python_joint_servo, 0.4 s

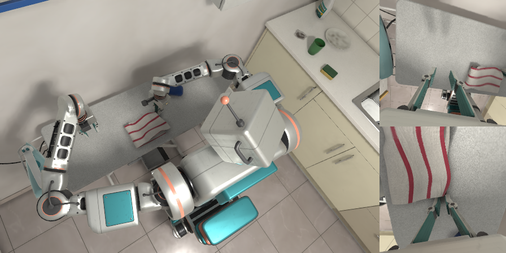R joints 96 -1 -102 81 -112 93 -54, 503 72 899, 2 0 -100, 95 30 2, 16. L joints 90 72 -74 108 -126 125 -3, 479 431 1030, 1 -9 -100, 5 -99 9, 41. Torso joints 289. Camera -42 426 2141, 28 -34 -90, -50 -85 17
right.servo_j([1.670, -0.024, -1.787, 1.413, -1.963, 1.630, -0.940])
right.gripper.move(0.016)
left.servo_j([1.564, 1.251, -1.290, 1.888, -2.202, 2.185, -0.056])
left.gripper.move(0.041)
torso.move(0.289)

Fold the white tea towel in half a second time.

right.servo_j([1.665, -0.026, -1.790, 1.413, -1.969, 1.623, -0.933])
left.servo_j([1.565, 1.250, -1.291, 1.886, -2.202, 2.185, -0.057])
